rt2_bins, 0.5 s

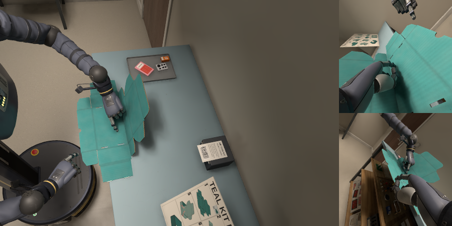R 253 -177 865, 32 19 -93, 53 77 34, 0, tips 33 78 95, 29 110 121, 5 40 64, -10 38 59, -22 38 55. L 459 29 873, 30 -3 -95, -5 100 -4, 0, tips 33 -78 95, 29 -110 121, 6 -40 64, -10 -38 59, -22 -38 55. Camera 429 -511 1873, 24 45 -86, 96 -25 14

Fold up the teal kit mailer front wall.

0 140 177 104 123 120 110 255 128 128 128 128 128 128 128 128 128 128 128 128 128 128 128 128 128 128 128 128 128 255 128 128 128 128 128 128 128 128 128 128 128 128 128 128 128
